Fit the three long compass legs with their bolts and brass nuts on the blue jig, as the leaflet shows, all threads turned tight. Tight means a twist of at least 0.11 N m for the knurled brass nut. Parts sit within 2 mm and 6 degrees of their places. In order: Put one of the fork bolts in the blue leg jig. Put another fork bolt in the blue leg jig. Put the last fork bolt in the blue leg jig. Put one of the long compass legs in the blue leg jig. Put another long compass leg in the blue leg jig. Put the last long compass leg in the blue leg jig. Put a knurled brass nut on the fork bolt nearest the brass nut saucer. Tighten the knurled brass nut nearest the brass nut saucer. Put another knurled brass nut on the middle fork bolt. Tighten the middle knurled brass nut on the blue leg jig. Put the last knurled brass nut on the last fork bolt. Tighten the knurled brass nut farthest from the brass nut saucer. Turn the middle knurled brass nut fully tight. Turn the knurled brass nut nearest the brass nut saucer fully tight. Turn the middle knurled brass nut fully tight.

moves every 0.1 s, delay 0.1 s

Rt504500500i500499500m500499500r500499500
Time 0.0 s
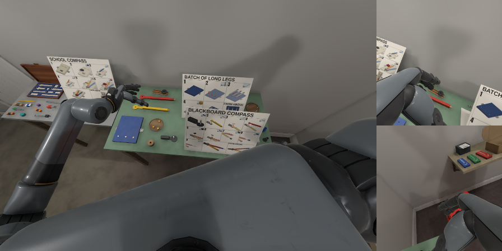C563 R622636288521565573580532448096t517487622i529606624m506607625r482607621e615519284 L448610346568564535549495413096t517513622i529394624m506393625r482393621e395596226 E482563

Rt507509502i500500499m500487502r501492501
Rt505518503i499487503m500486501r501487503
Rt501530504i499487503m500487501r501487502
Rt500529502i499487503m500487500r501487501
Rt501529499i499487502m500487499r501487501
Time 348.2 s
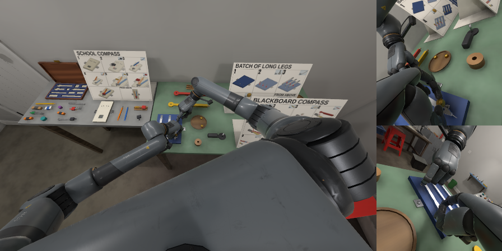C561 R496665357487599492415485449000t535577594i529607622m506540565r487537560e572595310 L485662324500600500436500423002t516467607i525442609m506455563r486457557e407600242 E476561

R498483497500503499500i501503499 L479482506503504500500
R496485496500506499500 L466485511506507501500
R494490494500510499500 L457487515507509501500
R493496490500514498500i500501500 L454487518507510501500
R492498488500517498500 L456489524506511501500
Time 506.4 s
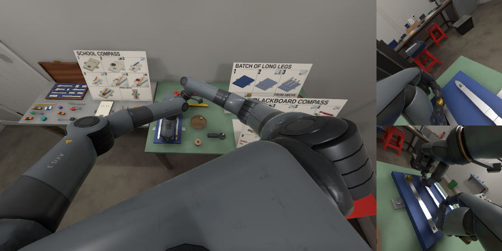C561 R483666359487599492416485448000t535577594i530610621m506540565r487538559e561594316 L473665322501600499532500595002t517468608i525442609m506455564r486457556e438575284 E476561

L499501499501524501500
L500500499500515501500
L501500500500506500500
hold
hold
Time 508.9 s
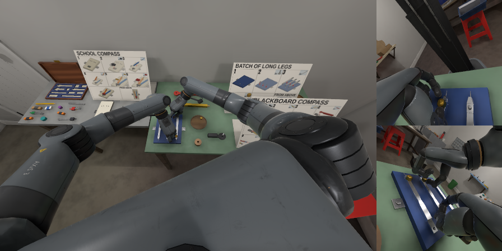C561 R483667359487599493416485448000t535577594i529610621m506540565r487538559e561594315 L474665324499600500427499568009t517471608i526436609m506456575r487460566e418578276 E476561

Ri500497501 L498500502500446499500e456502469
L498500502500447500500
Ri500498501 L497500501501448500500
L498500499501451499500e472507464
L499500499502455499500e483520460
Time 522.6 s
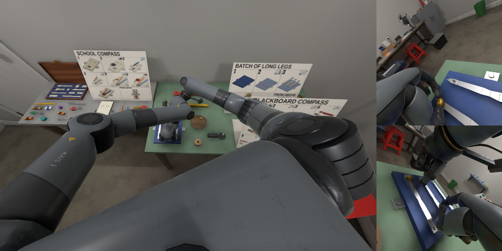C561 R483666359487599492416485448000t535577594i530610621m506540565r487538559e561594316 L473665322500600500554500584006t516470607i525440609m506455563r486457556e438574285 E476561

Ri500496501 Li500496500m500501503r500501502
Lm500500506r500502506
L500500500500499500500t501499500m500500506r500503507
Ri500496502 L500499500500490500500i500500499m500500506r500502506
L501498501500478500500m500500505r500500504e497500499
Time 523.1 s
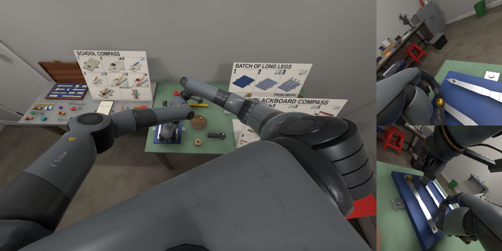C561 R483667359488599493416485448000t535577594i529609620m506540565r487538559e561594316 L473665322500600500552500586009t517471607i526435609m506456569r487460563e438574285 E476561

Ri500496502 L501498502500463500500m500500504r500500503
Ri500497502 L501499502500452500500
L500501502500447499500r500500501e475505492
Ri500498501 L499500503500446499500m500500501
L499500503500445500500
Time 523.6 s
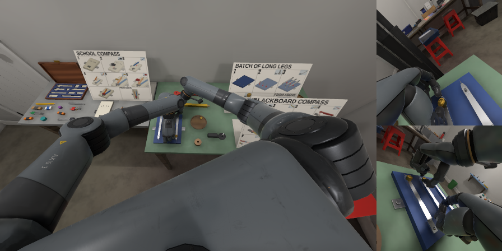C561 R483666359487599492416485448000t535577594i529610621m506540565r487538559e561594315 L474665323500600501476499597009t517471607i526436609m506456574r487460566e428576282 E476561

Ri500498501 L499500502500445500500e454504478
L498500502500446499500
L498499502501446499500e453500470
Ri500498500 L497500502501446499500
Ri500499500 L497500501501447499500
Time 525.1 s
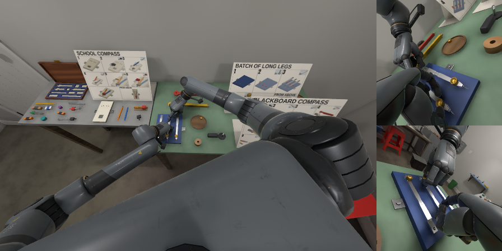C561 R483666359487599493416485448000t535577594i530610621m506540565r487538559e561594316 L472665324500600499459499409008t517471607i526436609m506456575r487460566e405602233 E476561

Ri500498500
Ri500498500
Lt500496500i500504500
Ri500498501
Ri500497501 Li500504500
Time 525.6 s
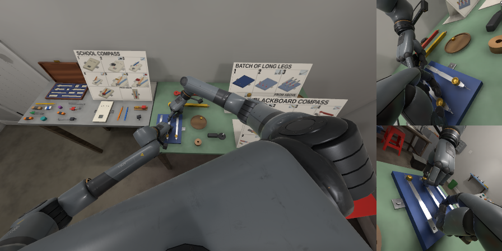C561 R483666359488599493416485448000t535577594i530610620m506540565r487538559e562594316 L472665324500600500460500408005t517468607i525439609m506456575r487460566e406602233 E476561

Ri500497501 Lt500503500i500504500
Li500504500
Ri500497501 Lt500500499i500500499
Lt501496499i500502499m500500498r500500499
L500500500m500500497r500500497
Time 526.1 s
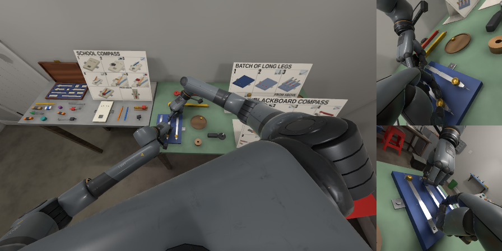C561 R483666359487599492416485448000t535577594i530610620m506540565r487538559e561594316 L472665324500600500460500408004t517469607i525441608m506456574r487460566e406602233 E476561

Ri500497502 L500500500500503500500m500500497
Ri500497502 L501500500500511500500i500503499m500500497r500500497
L501500501500520500500t500497500m500500497r500500497
L501500501500527499500t500497499m500500497r500500497
Ri500498501 L501500501499531499500t500496499i500504499m500500497
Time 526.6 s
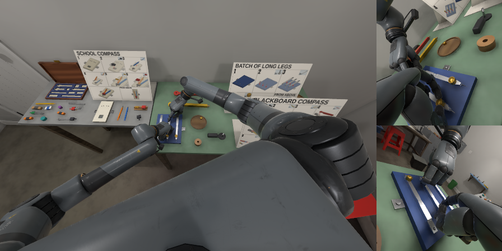C561 R483666359487599493416485448000t535577594i529610621m506540565r487538559e562594316 L472665324500600500437500422003t517468607i525442608m506456569r487460561e400595240 E476561

L501500501499533500500i500504498m500500497r500499498
Ri500499500 L501500501500533500500t501495498m500500497r500499498
Ri500498500 L501500501499533499500t501494498i500505497m500500497r500499498
Ri500498500 L501500501499534500500t501493498i500506497r500499498
L501500501499534500500m500499498r500499498
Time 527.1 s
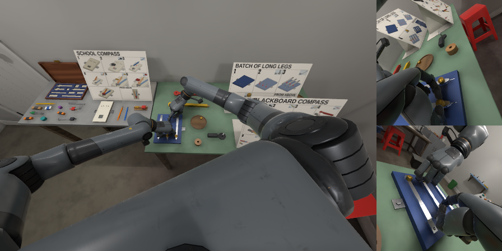C561 R483666359487599493416485448000t535577594i530610621m506540565r487538559e562594316 L473665324499600500406500467002t517468607i525442608m506456565r487459559e396579256 E476561

Ri500498501 L502500500499534500500
Ri500498501 L502500499499534499500r500499499
Ri500498501 L502500499499534499500
Ri500498501 L502500500499534500500
Ri500498501 L502500500499535500500
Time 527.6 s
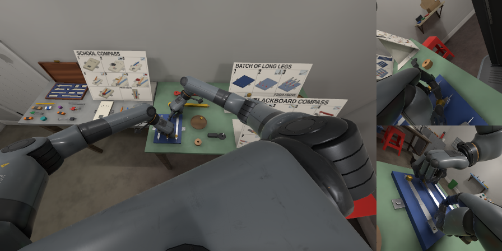C561 R483666359488599493416486448000t535577594i530610621m506540565r487538559e562594316 L473665324500600501404500528002t517467607i525442609m506455564r486457557e405576268 E476561

Ri500498501 L502500499499535500500
Ri500498501 L502500499499534501500e531498519
L502500499500534501500
L502500498500534500500
Ri500498500 L501500498499534500500
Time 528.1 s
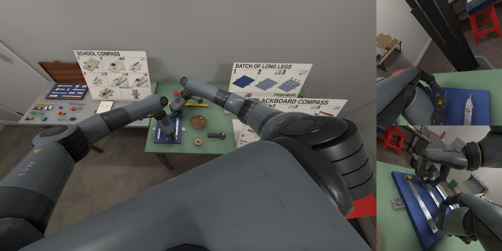C561 R483666359487599492416485448000t535577594i530610621m506540565r487538559e561594316 L474665323501600501445500583002t517467607i525442609m506455564r486457557e423577279 E476561

Ri500498500 L501500498499534501500e529496513
L501500498500534501500
Ri500498501 L501500498500534501500
Ri500497501 L500500498500535501500
Ri500497501 L500501498500535501500e517495505
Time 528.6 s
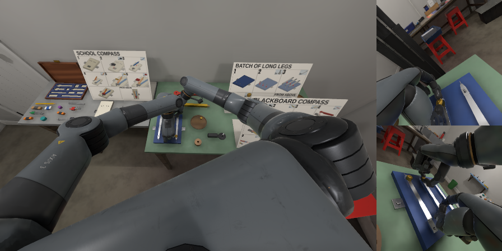C561 R483666359488599492416485448000t535577594i530610620m506540565r487538559e562594316 L474665322501600500505500600002t517467607i525442609m506455564r486457557e435575284 E476561

Ri500497501 L500501498500534501500
Ri500497501 L500500499500531501500
L500501499500525500500
L500501499500517500500
Ri500497502 L500500499500508500500
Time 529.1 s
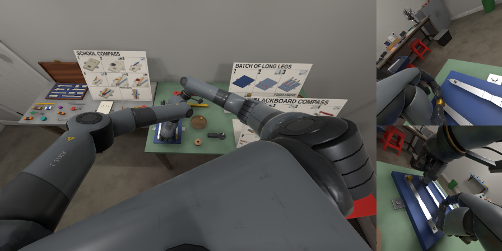C561 R483666359487599493416485448000t535577594i530610620m506540565r487538559e561594316 L473665322501600500550500587002t517467607i525442609m506455564r486457557e438573285 E476561

Ri500497502
hold
Ri500497501
Ri500498501 Lt501497499i500504498
Ri500498501 Lt500499500i500501500
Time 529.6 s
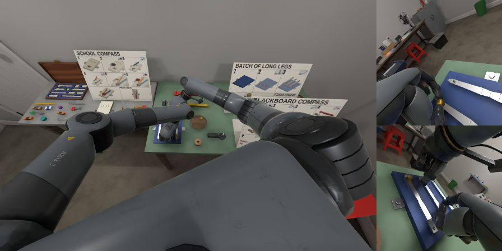C561 R483666359487599492416485448000t535577594i530610621m506540565r487538559e562594316 L473665322500600500553500585002t517467607i525442609m506455564r486457557e438573285 E476561

Ri500498501 L501501500t500501500i500499500
Ri500499500 Lt500502500i500498500
Lt500502500i500498500
Lt500503500i500497500
Ri500497501 Li500497500
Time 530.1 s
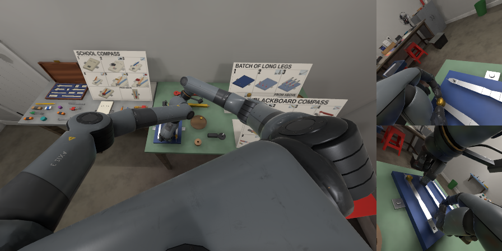C561 R483666359487599492416485448000t535577594i530611620m506540565r487538559e561594316 L473665322500600500553500585007t517470608i525439609m506455564r486457557e438573285 E476561

Ri500497501 Lt500501500i500497500m500501503r500501502
Ri500497501 Lm500501507r500502506
Ri500497501 Lm500502507r500503507
Ri500497501 L500499500500495500500m500500506r500501506
Ri500497501 L500498501500483500500m500500505r500500504
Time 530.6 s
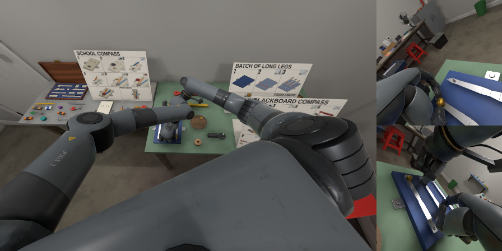C561 R483666359487599492416485448000t535577594i530610621m506540565r487538559e561594316 L473665322500600500551500586008t517471608i525436609m506457571r487460564e438573285 E476561

Ri500497501 L500498501500469500500r500500503e495502499
Ri500498501 L500499502500456500500
Ri500498501 L501500503500449500500
L500500503500446500500e471505490
Ri500497501 L499500503500445500500
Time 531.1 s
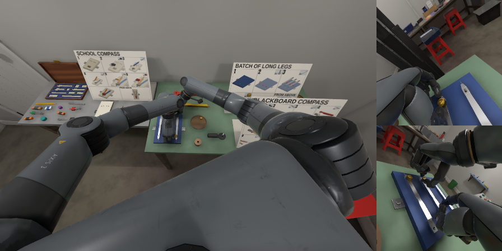C561 R483666359487599492416485448000t535577594i530610621m506540565r487538559e561594315 L474665323500600500484500599008t517471608i525436609m506456575r487460566e433575283 E476561

Ri500497501 L499500502500445499500e455503481
Ri500497501 L499500502500446499500
Ri500497501 L498499502501446499500
Ri500497501 L498500502501446499500e455498470
Ri500497501 L497500501501448500500
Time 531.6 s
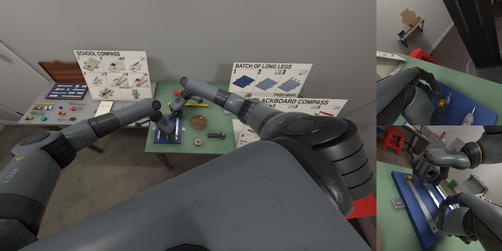C561 R483666359487599492416485448000t535577594i530610621m506540565r487538559e561594315 L474665324499600500407499538008t517471608i525436609m506456575r487460567e411577273 E476561

Ri500498501 L497500501501451500500
L499500500501455499500e476506469
L500501499501459499500e484520463
L500500498501460499500
L500500498502459500500
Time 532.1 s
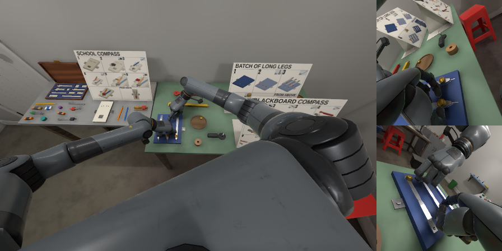C561 R483667359487599492416485448000t535577594i530610621m506540565r487538559e561594316 L472665325499600499411499455008t517471608i525436609m506456575r487460567e396579257 E476561

L500501499502459500500
Ri500497500 L499501499502462500500
Ri500497500 L499501499502468501500
Ri500498500 L499501500501481501500
Ri500496501 L500500500501493501500
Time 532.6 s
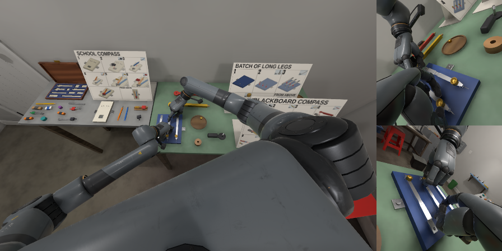C561 R483667359488599493416485448000t535577594i530610620m506540565r487538559e561594316 L472665324501600499459500409008t517471608i525436609m506456575r487460567e404601234 E476561

hold
Ri500496502
Ri500496502 Lt500498500i500503500
Ri500496502 L500500500500500500500t500495500i500505500
Ri500497502 Lt500496500i500505500
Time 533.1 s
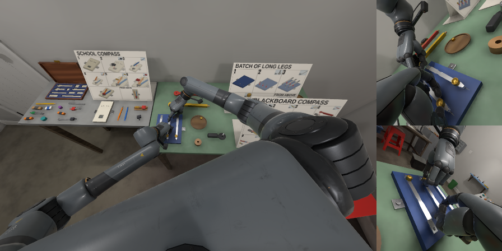C561 R483667359488599493416485448000t535577594i529609620m506540565r487538559e561594316 L472665324500600500460500408007t517470607i525438609m506456575r487460567e405601234 E476561

Ri500498501 Lt500497500i500505500
Ri500498501 Lt500502500i500501499
Ri500498501 Lt500499499i500503498m500500499r500500499
Ri500498501 Lt501496497i500505496m500500497r500500497
Ri500497501 Li500505497
